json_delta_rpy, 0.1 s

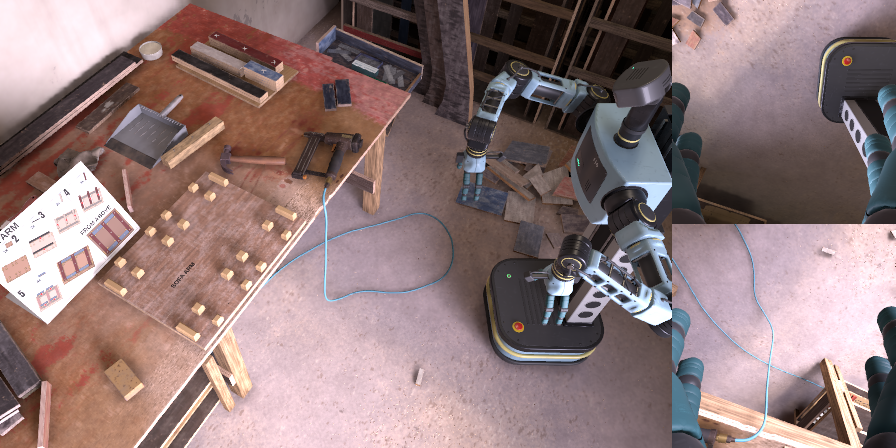R 474 14 1039, 0 0 -100, 0 100 0, 112, tips 19 -66 131, 19 66 131, -19 66 131, -19 -66 131. L 310 423 1042, 0 0 -100, 0 -100 0, 112, tips 19 66 131, 19 -66 131, -19 -66 131, -19 66 131. Base. Camera 844 1159 2382, 2 -59 -81, -100 -2 -1

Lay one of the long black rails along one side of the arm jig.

{"base": {"forward": 21.6, "left": -1.9, "turn_left": 2.3}}
